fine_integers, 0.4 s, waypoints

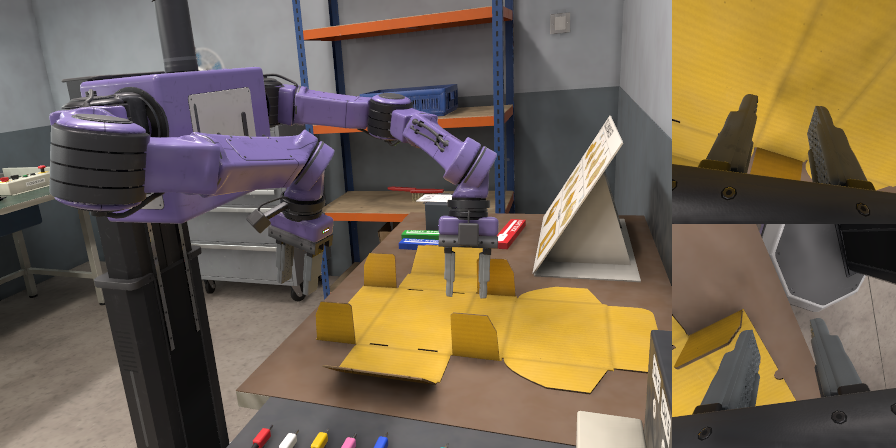R 304 -114 106, -22 7 -97, -95 20 23, 44. L 562 -1 61, -1 -24 -97, 98 18 -6, 44. Base. Camera 729 -882 443, -39 88 -27, 92 38 -9
30393,-11440,10629,18886,-23302,-2961,4385,56224,-106,6051,19005,23029,-2912,4379,0,0,0

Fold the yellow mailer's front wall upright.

29323,-12330,6897,21363,-21408,-1697,4385,58969,-1409,3053,20983,21070,-2396,4379,-1,0,5
